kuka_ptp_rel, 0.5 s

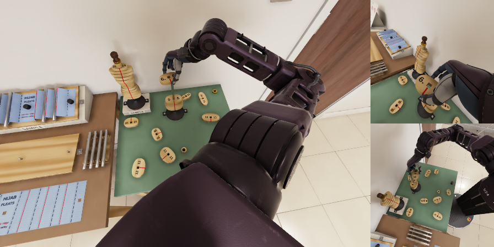R joints -25 67 35 128 72 -66 45, 398 -319 303, 9 41 -91, 97 -22 -1, 27, tips 12 11 104, 13 65 105, 6 37 53, -8 34 48, -18 34 44. Torso joints 717. Base. Head -49 61. Camera 93 -53 680, 32 -37 -87, -76 -65 0

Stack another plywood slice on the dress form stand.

PTP_REL {A1 2.68, A2 2.80, A3 -4.88, A4 -5.51, A5 -6.32, A6 2.28, A7 8.11}
GRIP(12.0)
SET_thumb({thumb_x 1.8, thumb_y 0.1, thumb_z -0.8})
SET_middle({middle_x 0.0, middle_y -0.1, middle_z -1.0})
SET_little({little_x -0.3, little_y 1.0, little_z -1.0})
